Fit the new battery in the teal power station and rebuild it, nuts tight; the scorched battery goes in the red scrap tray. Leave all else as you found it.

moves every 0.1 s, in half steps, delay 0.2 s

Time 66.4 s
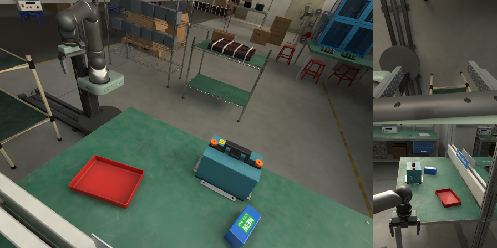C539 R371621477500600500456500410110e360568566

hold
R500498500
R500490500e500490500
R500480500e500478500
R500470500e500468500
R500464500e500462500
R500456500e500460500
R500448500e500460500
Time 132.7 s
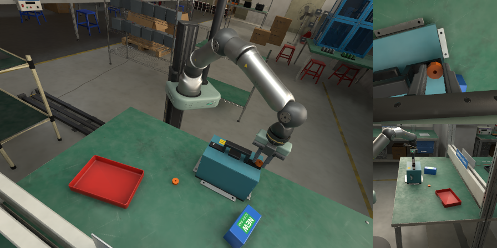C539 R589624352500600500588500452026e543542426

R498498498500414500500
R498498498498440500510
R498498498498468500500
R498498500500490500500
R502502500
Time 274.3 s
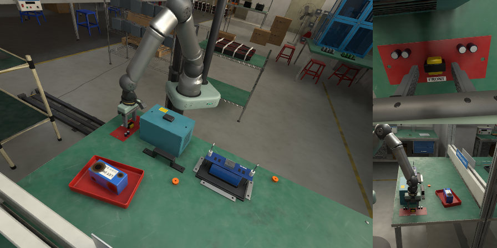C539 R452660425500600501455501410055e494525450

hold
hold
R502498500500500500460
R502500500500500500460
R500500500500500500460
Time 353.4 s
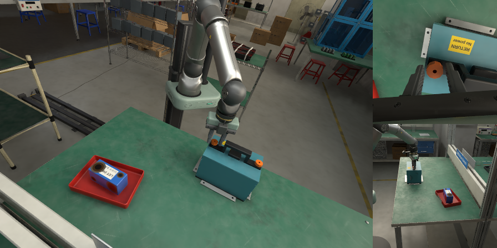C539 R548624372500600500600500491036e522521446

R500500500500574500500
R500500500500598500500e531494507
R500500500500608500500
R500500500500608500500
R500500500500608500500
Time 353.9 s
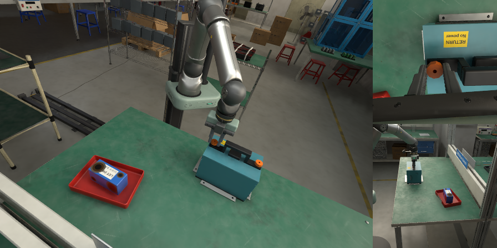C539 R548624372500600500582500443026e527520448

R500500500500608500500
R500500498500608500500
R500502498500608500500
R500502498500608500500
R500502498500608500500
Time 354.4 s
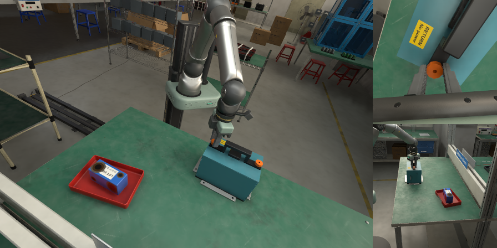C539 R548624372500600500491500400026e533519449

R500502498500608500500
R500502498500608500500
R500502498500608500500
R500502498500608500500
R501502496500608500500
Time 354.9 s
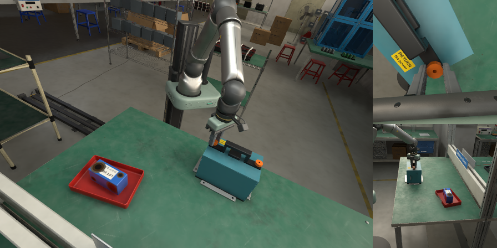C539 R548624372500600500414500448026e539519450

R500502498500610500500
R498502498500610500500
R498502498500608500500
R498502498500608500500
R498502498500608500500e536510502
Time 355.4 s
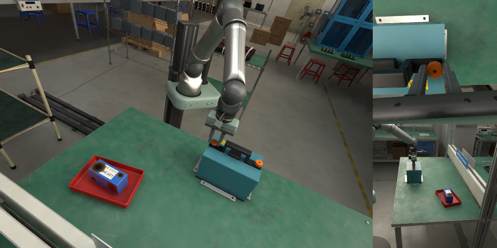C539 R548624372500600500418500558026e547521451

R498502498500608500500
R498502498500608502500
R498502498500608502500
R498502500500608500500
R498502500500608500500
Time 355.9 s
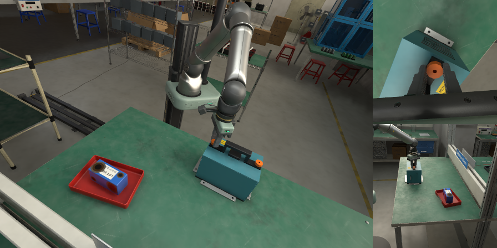C539 R548624372500600500509500600026e557523452

R498502500502608500500
R498502500500608500500
R498502500500604500500
R500502500502586500500
R500502500500562500510
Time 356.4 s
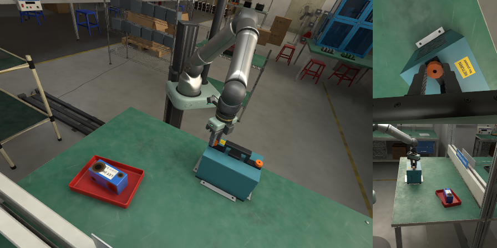C539 R548624372500600500586500552026e564526452

R500502500500532500500
hold
hold
hold
hold
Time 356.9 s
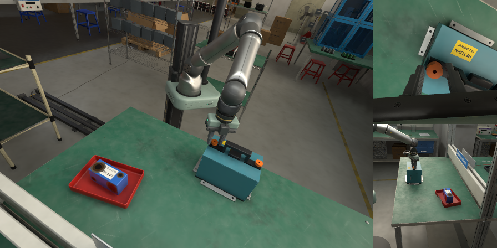C539 R548624372500600500600500505036e569529452

R500500500500476500500
R500500500500450500500
R498500502500424500500
R500500500500402500500
R500500500500394500500
R500500500500392500500
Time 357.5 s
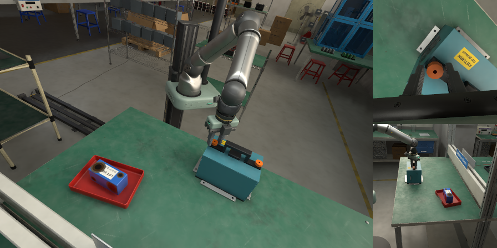C539 R548624372500600500587500549036e563526452

R500500500500392500500
R500498500500392500500
R500500500500392500500
R500500500500392500500
R500500500500392500500
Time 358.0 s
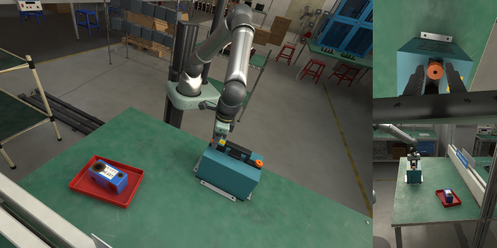C539 R548624372500600500501500600036e554522451

R500500500500392500500
R500500500500392500500
R500500500502394500500
R500500500502392500500
R500500500500392500500
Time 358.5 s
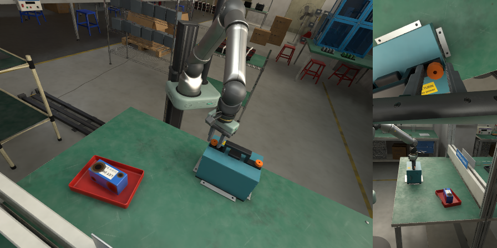C539 R548624372500600500414500551036e545520450

R500500500500392500500
R500500500500392500500
R500500500500392500500
R498500500500392500500
R500500500500392500500
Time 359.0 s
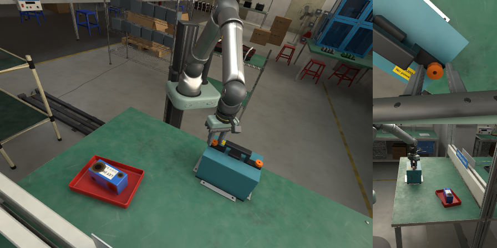C539 R548624372500600500408499460036e539520450

R500500500500392500500e482500496
R500500500500392500500
R500500500500392500500
R500500500500392500500
R500500500500392500500
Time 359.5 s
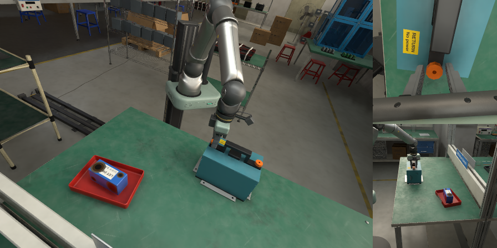C539 R548624372500600499489499401036e533519449

R500500500500392500500
R500500500500392500500
R500500500500392500500
R500500500500396500500
R500500500500416500500
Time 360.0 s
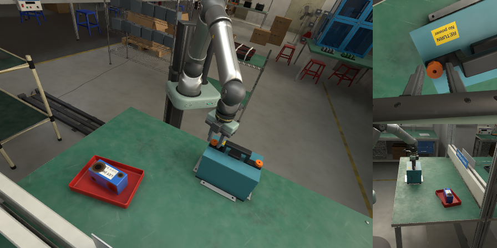C539 R548624372500600500580500441036e526520447

R500500500500444500464
R500500500500492500500
R500500500500538500500
R500500500500574500500
R500500500500598500500
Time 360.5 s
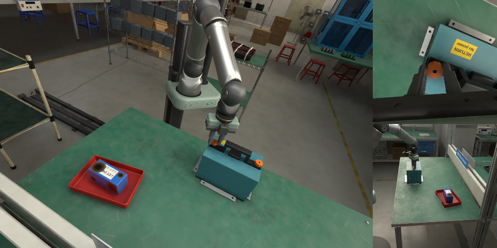C539 R548624372500600500600500497027e521521446

R500500500500608500500
R500500500500608500500
R500500500500608500500
R502500500500608500500
R502500500500608500500
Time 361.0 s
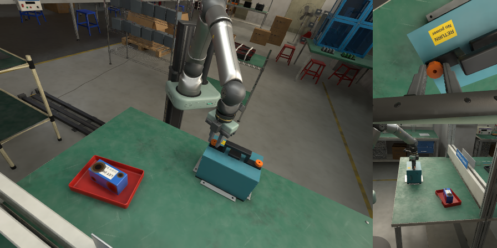C539 R548624372500600500552500414027e529520448

R502500498500608500500
R502500498500608500500
R500500498500608500500
R500500498500608500500
R500500498500608500500
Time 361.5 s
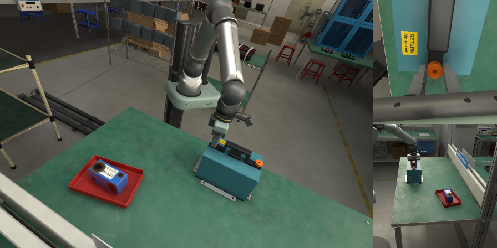C539 R548624372500600500452500412027e536519449

R501502496500608500500
R501502496500608500500e534504503
R501502496500608500500
R501502496500610500500
R499502496500610500500
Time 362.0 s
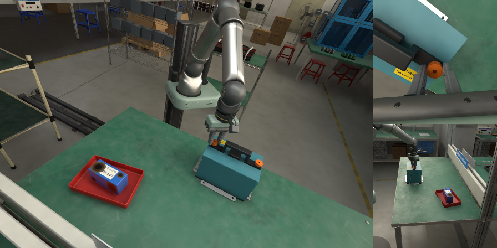C539 R548624372500600500401500487027e542520450

R498502498500608500500
R498502498500608500500
R498502498500608500500
R498502498500608500500
R498502498500608500500
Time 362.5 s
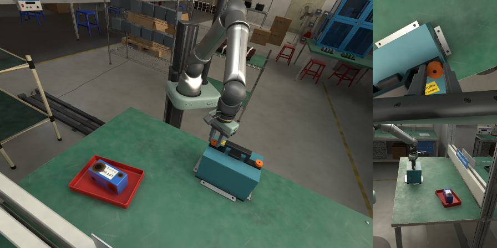C539 R548624372500600500449500586027e551522451

R498502500500608502500
R498502500502608500500
R498502500502608500500
R498502500502608500500
R498502500502608500500
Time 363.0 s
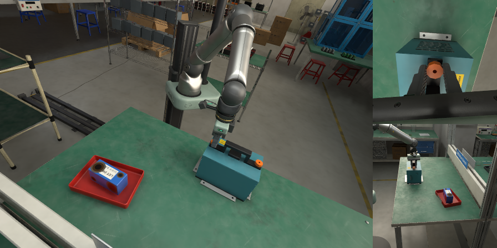C539 R548624372500600500539500592027e558524452

R498502500502604500500
R500502500502586500500
R500502500500562500510
R500502500500532500509
R500502502
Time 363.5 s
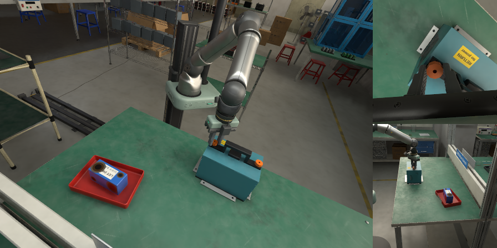C539 R548624372500600500599500514029e568528452

hold
hold
hold
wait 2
R500500500500478500500
R500500500500450500500
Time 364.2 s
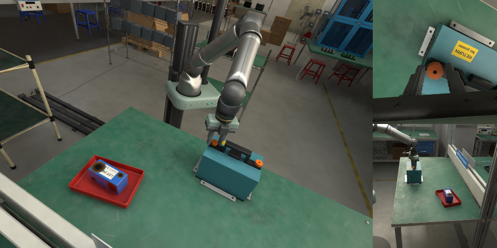C539 R548624372500600500600500506036e568529452

R500500500500422500500
R500500500500402500500
R500500500500394500500
R500498500500392500500
R500498500500392500500e474490499
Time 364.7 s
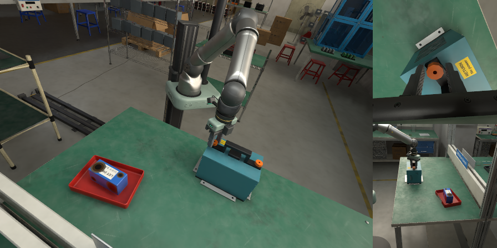C539 R548624372500600500568500574036e561525452

R500500500500392500500
R500502500500392500500
R498500500500392500500
R500498500500392500500
R500500500500392500500
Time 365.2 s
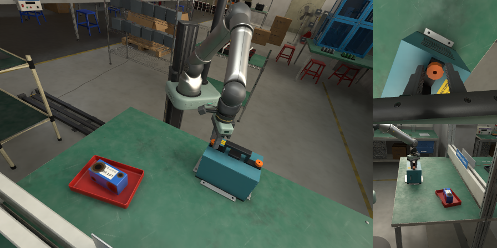C539 R548624372500600500470500595036e552522451

R500500500500394500500
R500500500500394500500
R500500500500392500500
R500500500500392500500
R500500500502392500500
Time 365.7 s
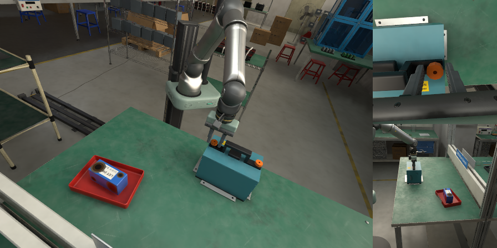C539 R548624372500600499402500522036e544520450

R500500500502392500500
R500500500500392500500
R500500500500392500500
R500500500500392500500
R500500500500392500500
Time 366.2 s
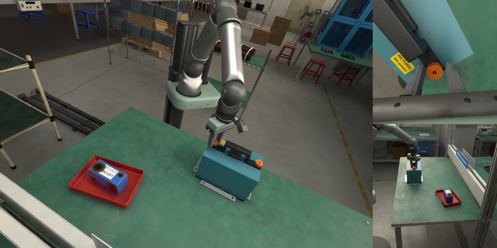C539 R548624372500600500432500426036e537520449

R500500500500392500500
R500500500500392500500
R500500500500392500500
R500500500500392500500
R500500500500392500500
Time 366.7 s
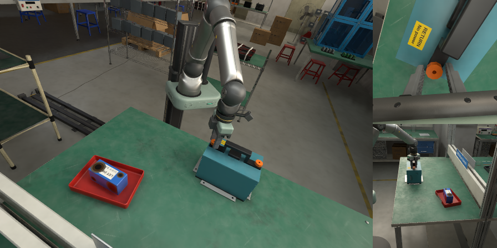C539 R548624372500600500530500405036e530520448

R500500500500392500500
R500500500500392500500
R500500500500396500500
R500500500500416500500
R500500500500444500464e492502498
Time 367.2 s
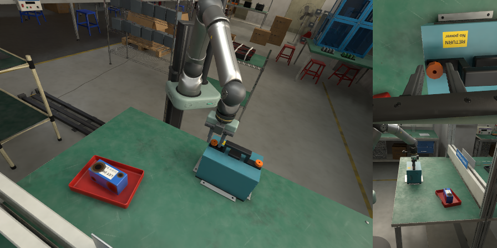C539 R548624372500600500597500477036e522521447

R500500500500492500500
R500500500500538500500
R500500500500574500500
R500500500500598500500
R500500500500608500500
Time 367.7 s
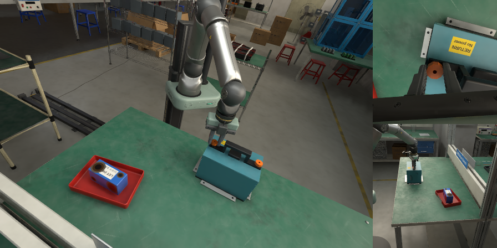C539 R548624372500600500598500479026e522521447

R500500500500608500500
R500500500500608500500
R500500500500608500500
R500500498500608500500
R500500498500608500500
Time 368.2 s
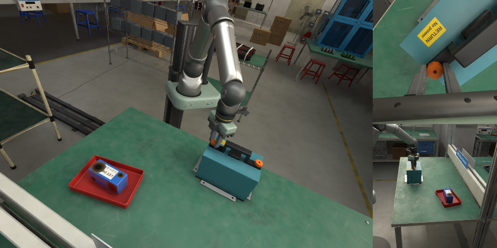C539 R548624372500600500533500405026e529520448

R500500498500608500500
R500502498500608500500
R500502498500608500500
R500502498500608500500
R500502498500608500500
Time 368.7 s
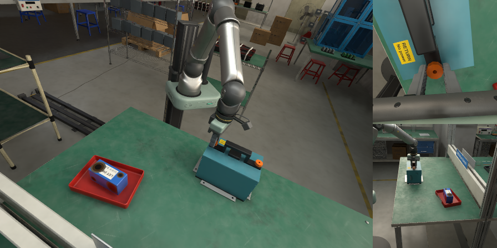C539 R548624372500600500427500432026e537520449

R500502498500608500500
R500502498500610500500
R500502498500610500500
R500502498500608500500
R500502498500608500500e535508501
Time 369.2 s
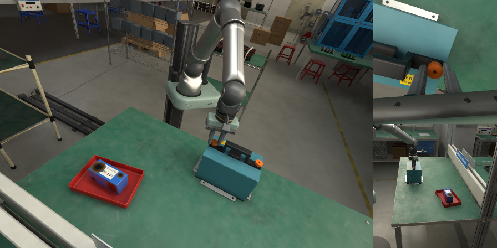C539 R548624372500600500405500530026e544520450

R498502498500608500500
R498502498500608500500
R498502498500608500500
R498502498500608500500
R498502500500608500500
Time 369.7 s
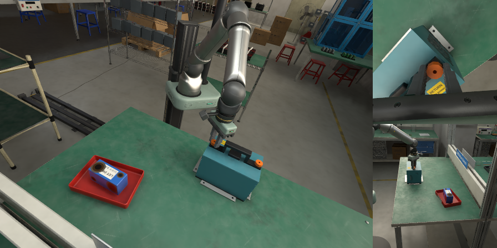C539 R548624372500600500468500595026e551522451

R498502500502608500500
R498502500502608500500
R500502500502608502500
R500502500502608500500
R500502500500604500500
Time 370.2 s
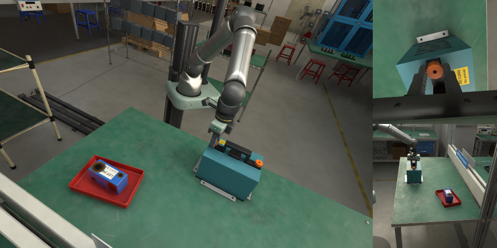C539 R548624372500600500566500575026e560525452

R500502500500586500500
R500502500500562500510
R500502500500532500500
hold
hold
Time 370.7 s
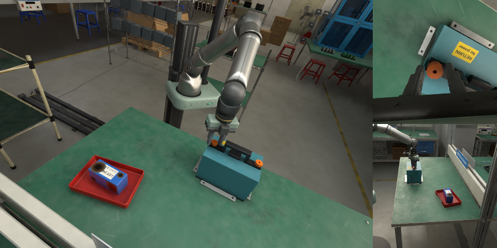C539 R548624372500600500600500507036e568529452

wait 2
R500500500500478500500
R500500500500450500500
R500500500500422500500
R500500500500402500500
R500498500500394500500
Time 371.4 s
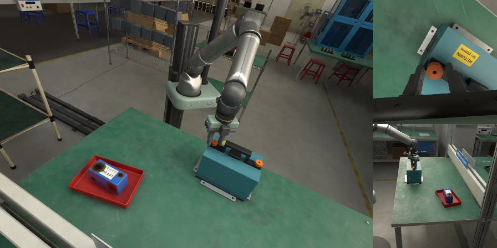C539 R548625372500600500595500532036e565527452

R500498500500392500500
R500500500500392500500
R500500500500392500500
R500500500500392500500e476492497
R498500500500392500500
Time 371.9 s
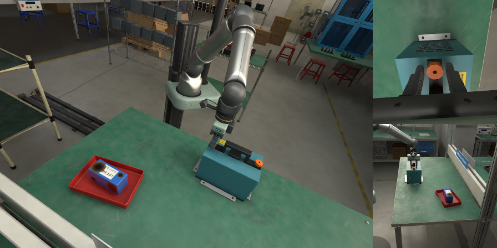C539 R548625372500600500522500598036e555523451

R500500500500392500500
R500500500500392500500
R500498500500392500500
R500498500500392500500
R500500500500392500500
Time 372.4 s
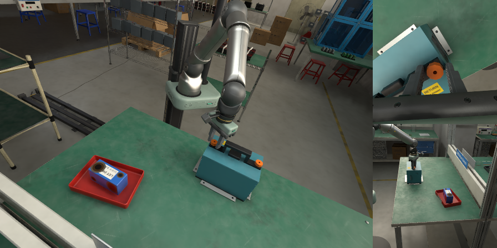C539 R548625372500600500426500567036e547521451

R500500500500392500500
R500500500500394500500
R500500500500392500500
R500500500500392500500
R500500500500392500500
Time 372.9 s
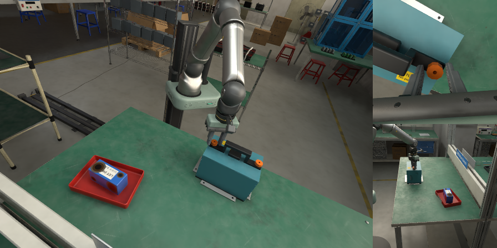C539 R548624372500600500404500470036e540520450

R500500500500392500500
R500500500500392500500
R500500500500392500500
R500500500500392500500
R500500500500392500500
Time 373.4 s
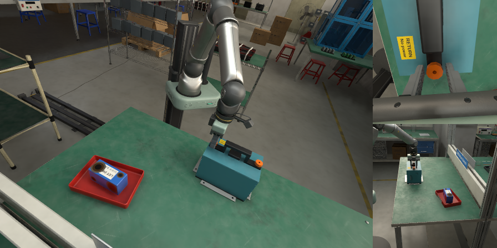C539 R548624372500600500478500402036e532520448

R500500500500392500500
R500500500500392500500
R500500500500394500500
R500500500500394500500
R500500500500396500500
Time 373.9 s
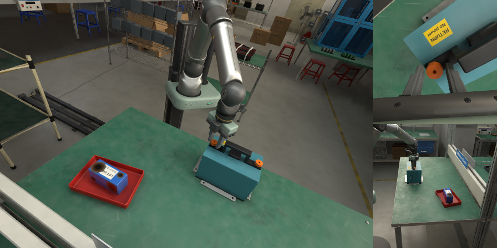C539 R548624372500600500574500432036e525520447

R498500500498414500500
R500500500500440500500
R500500500500468500500
hold
hold
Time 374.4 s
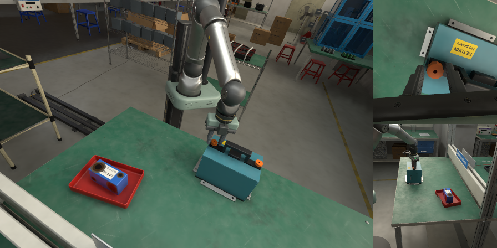C539 R548624372500600500600500504036e520521446

R502500500500500500463
hold
hold
hold
hold
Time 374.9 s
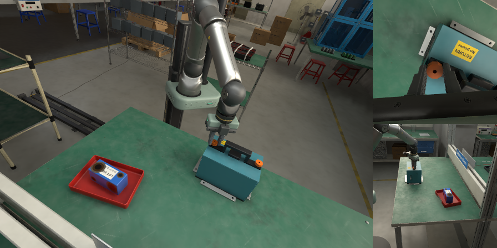C539 R548624372500600500600500506026e520521446

hold
R500500500500524500500
R500500500500552500500
R500500500500576500500e525496505
R500500500500596500500
R500500500500606500500
R500500500500608500500
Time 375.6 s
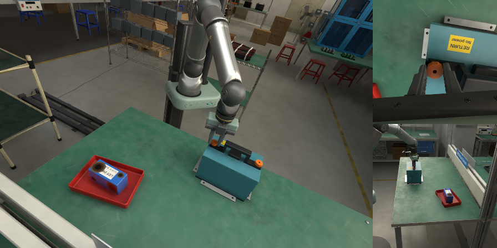C539 R548624372500600500595500470026e523521447

R500500500500606500500
R500500500500606500500
R500500498500608500500
R500500498500608500500
R500500498500608500500
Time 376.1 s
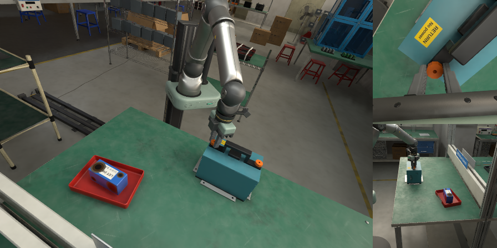C539 R548624372500600500513500401026e532520448

R500500498500606500500
R500500498500606500500
R500500498500608500500
R500500498500608500500
R500500498500608500500
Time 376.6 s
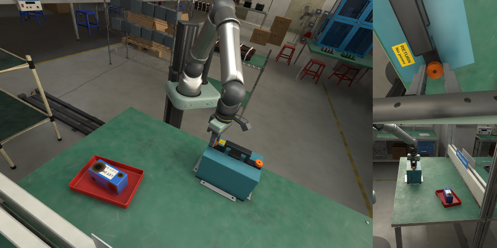C539 R548624372500600500421500438026e539520449

R500500498500608500500
R500500498500606500500
R500500498500602500500
R498500498500598500500e532506503
R498500498500586500500
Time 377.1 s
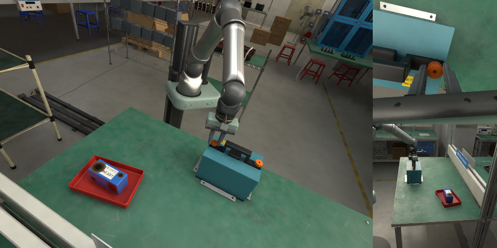C539 R548624372500600500407500536026e545520450

R498500498500574502500
R498500498500568502500
R498500498500566500500
R500500500500568500500
R502500500500568500500
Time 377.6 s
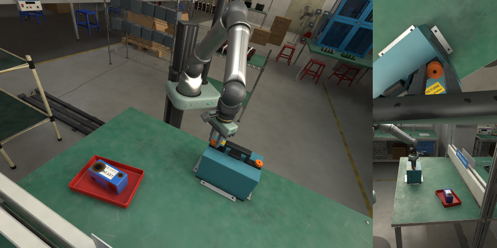C539 R548624372500600500452500588026e551522451

R502500500500568500500
R502500498500566500500
R500500498500552500500
R500500498500534500500
R500500498500526500500
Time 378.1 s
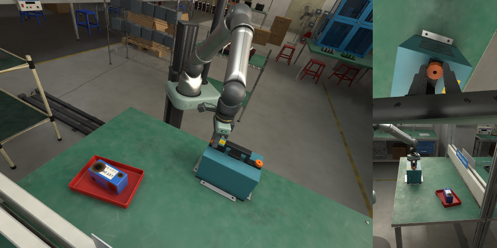C539 R548624372500600500513500599025e556523451

R500500500500492500500
hold
hold
hold
hold
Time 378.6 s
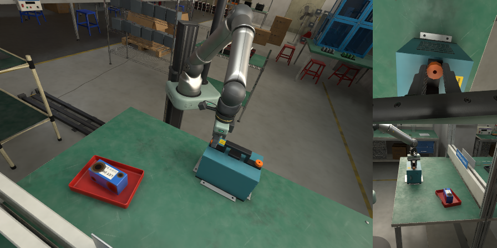C539 R548624372500600500524500597025e557524451

R500500500500496500513
hold
hold
hold
R500492500
R500474500
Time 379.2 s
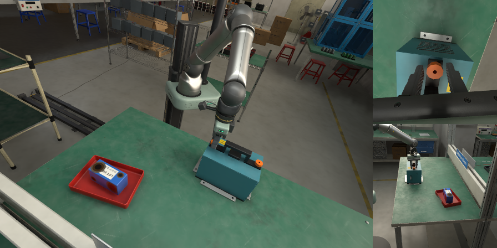C539 R548624372500600500522500597038e557523451

R500450500
R500422502
R498406512500500500540
R495406532500500500540
R491420551500500500540
